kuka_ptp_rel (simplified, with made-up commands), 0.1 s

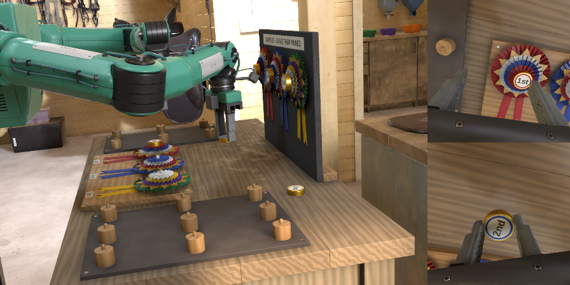R joints 75 33 -78 92 77 -93 37, 627 -149 969, 1 0 -100, 34 -94 1, 38. L joints 84 32 -84 116 -93 95 -96, 482 79 1035, 0 0 -100, -1 -100 0, 80. Torso joints 688. Base. Camera 401 -1429 1281, 14 96 -24, 98 -17 -8

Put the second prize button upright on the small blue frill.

R: PTP_REL {A1 -0.51, A2 0.49, A3 0.34, A4 1.94, A5 -0.32, A6 -0.38, A7 5.63}
R: GRIP(28.9)
